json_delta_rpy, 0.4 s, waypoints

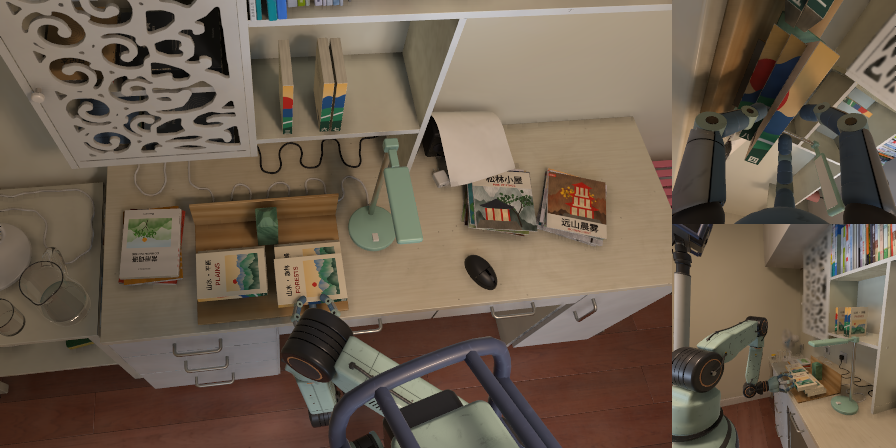R 429 156 85, 97 -25 -1, 1 1 100, 42, tips 0 -30 146, 24 15 146, -23 15 145. Base. Camera 33 375 1457, 38 -23 -90, -37 -92 8

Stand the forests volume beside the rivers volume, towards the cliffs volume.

{"arm": {"position": {"x": 22.8, "y": -6.3, "z": -0.1}, "grip": 0.32, "thumb": {"thumb_x": 0.0, "thumb_y": -0.1, "thumb_z": 0.7}, "index": {"index_x": 2.0, "index_y": 0.8, "index_z": 0.1}, "middle": {"middle_x": -3.8, "middle_y": 0.2, "middle_z": 1.2}}, "base": {"forward": 0.0, "left": 0.2, "turn_left": 0.0}}
